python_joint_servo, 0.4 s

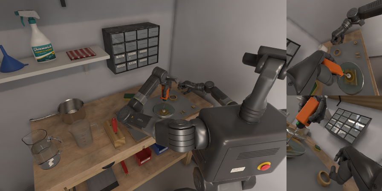R joints 49 10 -26 53 95 -50 -71, 655 -21 122, 33 59 -74, 37 64 67, 8, tips 18 30 106, 18 63 108, 6 43 74, -10 40 66, -21 39 60. L joints 62 36 -45 103 62 -83 13, 513 131 213, 1 -1 -100, -80 61 -1, 35, tips 14 -22 124, 20 -72 125, 4 -72 125, -13 -72 121, -28 -87 110. Torso joints 366. Base. Camera -356 409 836, 81 -11 -58, -14 -99 -1
right.servo_j([0.863, 0.178, -0.449, 0.926, 1.666, -0.865, -1.236])
right.gripper.move(0.008)
right.move_thumb(0.018, 0.030, 0.106)
right.move_index(0.018, 0.063, 0.108)
right.move_middle(0.006, 0.043, 0.074)
right.move_ring(-0.010, 0.040, 0.066)
right.move_little(-0.021, 0.039, 0.060)
left.servo_j([1.089, 0.634, -0.786, 1.791, 1.087, -1.457, 0.229])
left.gripper.move(0.035)
left.move_thumb(0.014, -0.022, 0.124)
left.move_index(0.020, -0.072, 0.125)
left.move_middle(0.004, -0.072, 0.125)
left.move_ring(-0.013, -0.072, 0.121)
left.move_little(-0.028, -0.087, 0.110)
torso.move(0.366)
base.move(0.000, 0.000, 0.000)

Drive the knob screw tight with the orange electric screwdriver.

right.servo_j([0.864, 0.178, -0.449, 0.926, 1.666, -0.865, -1.236])
right.move_little(-0.021, 0.039, 0.059)
left.servo_j([1.082, 0.636, -0.788, 1.789, 1.086, -1.452, 0.225])
left.gripper.move(0.021)
left.move_thumb(0.017, -0.065, 0.106)
left.move_index(0.020, -0.045, 0.116)
left.move_middle(0.004, -0.059, 0.121)
left.move_ring(-0.012, -0.066, 0.120)
left.move_little(-0.028, -0.088, 0.110)
